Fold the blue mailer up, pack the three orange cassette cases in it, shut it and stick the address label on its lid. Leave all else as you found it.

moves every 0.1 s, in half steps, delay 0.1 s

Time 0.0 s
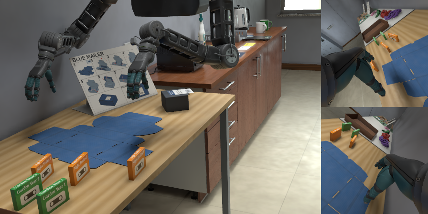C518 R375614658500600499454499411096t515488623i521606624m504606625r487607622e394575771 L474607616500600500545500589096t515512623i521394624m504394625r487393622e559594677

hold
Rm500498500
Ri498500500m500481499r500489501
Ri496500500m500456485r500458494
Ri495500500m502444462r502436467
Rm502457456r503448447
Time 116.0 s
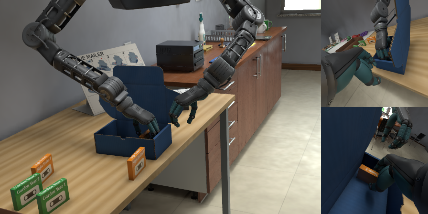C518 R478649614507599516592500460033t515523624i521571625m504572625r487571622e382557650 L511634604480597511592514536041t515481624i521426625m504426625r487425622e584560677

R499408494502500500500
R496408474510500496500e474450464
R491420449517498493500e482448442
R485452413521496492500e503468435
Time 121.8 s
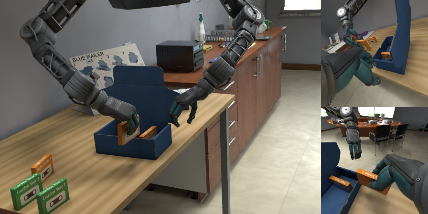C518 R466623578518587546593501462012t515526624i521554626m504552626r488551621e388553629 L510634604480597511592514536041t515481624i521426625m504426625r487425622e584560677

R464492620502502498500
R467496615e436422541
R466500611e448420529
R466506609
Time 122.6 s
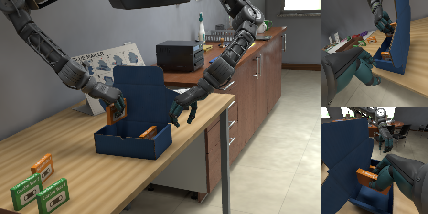C518 R452625626520587546592500460012t515526624i521554626m504552626r488551621e364527650 L510634604480597511592514536041t515481624i521426625m504426625r487425622e584560677

R500500498t500519495r500499500
hold
hold
R500526498
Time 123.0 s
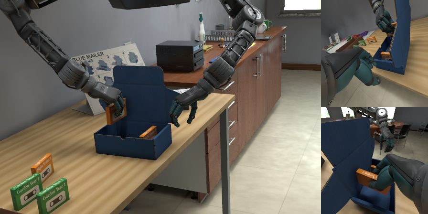C518 R451625626520587546592500461012t515526624i521554626m504552626r488551622e364527652 L510634604480597511592514536041t515481624i521426625m504426625r487425622e584560677

R500552498
R502562500
R502562500
R500562500
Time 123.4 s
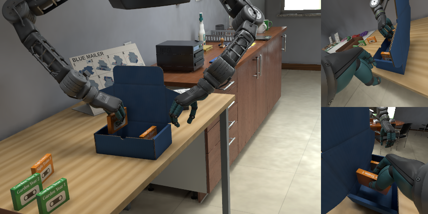C518 R452637626520586546592500461012t515526624i521554626m504552626r488551622e368538654 L510634604481597511592514536041t515481624i521426625m504426625r487425622e584560677

R500560500e524546510
R498548500
R498534498
R500526500
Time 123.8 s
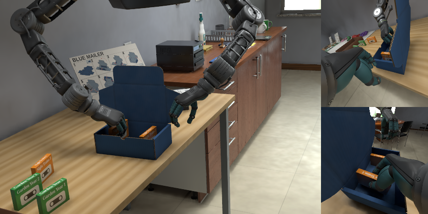C518 R452648626520586546592500461012t515526624i521554626m504552626r488551622e373546656 L510634604480597511592514536041t515481624i521426625m504426625r487425622e584560677

R500520500
R500512498
hold
hold
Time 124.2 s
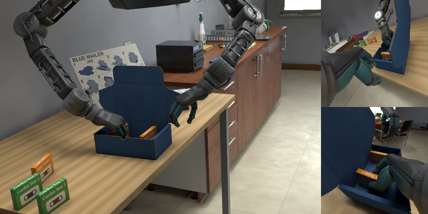C518 R452651626520587546592500461012t515526624i521554626m504552626r488551622e374549657 L510634604480597511592514536041t515481624i521426625m504426625r487425622e584560677

hold
R496502503t500510498i500495498m500496498
R494502503t500501500i500499500m500499500r500499500
R494502503t500498500i500502500m500502500r500502500
R494498503t500496500i500504500m500504500r500505500
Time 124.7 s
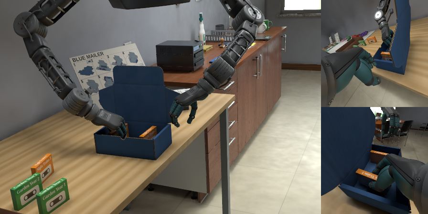C518 R451651626520587546592500461014t515525625i521554626m504553626r488551622e374548657 L510634604480597511592514536041t515481624i521426625m504426625r487425622e584560677

R494480503t500491499i500512499m500517500r499519501
R496458501t500491499i500517499m500516498r500514500
R498440498t500498500i500513500m500513499
R500430498t500505500i500506500r501505499
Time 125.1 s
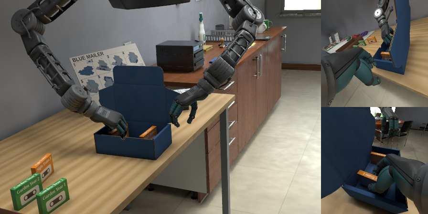C518 R450646626520587546592500461033t515518624i521565625m504566626r487566622e371545657 L510634604480597511592514536041t515481624i521426625m504426625r487425622e584560677

R500420500r500504500e469428473
R500418500t500505500
R502446502
hold
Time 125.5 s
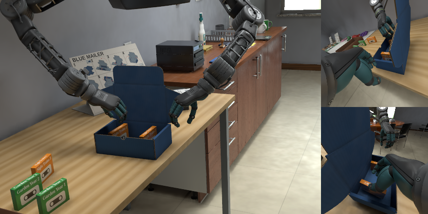C518 R450628626519587546592500461033t515523624i521571625m504571625r488571622e364528651 L510634604480597511592514536041t515481624i521426625m504426625r487425622e584560677

hold
hold
R497480450498496500500
R493460402494494501500
